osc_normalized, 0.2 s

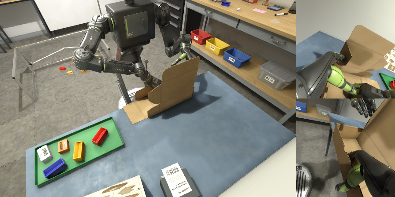R 420 -37 24, -19 5 -98, 63 78 -8, 96, tips 15 -7 123, 21 106 124, 4 106 125, -12 107 122, -28 104 102. L 473 100 178, 28 -84 -47, -94 -34 4, 96, tips 15 12 123, 20 -108 123, 4 -106 125, -13 -107 121, -28 -104 102. Base. Camera 1060 -405 760, -61 29 -74, 47 88 -4

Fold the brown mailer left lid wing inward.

[-0.002, -0.003, 0.001, 0.000, 0.000, 0.000, -0.98, 0.006, 0.000, -0.001, 0.000, 0.000, 0.000, 0.000, 0.000, 0.000, 0.000, 0.000, 0.000, 0.000, 0.000, 0.000, 0.110, -0.144, 0.017, 0.079, 0.004, 0.106, -1.00, 0.000, 0.000, 0.000, 0.007, 0.008, 0.002, 0.000, 0.000, 0.000, 0.000, 0.000, 0.000, 0.000, 0.000, 0.000, 0.000, 0.000, 0.000]
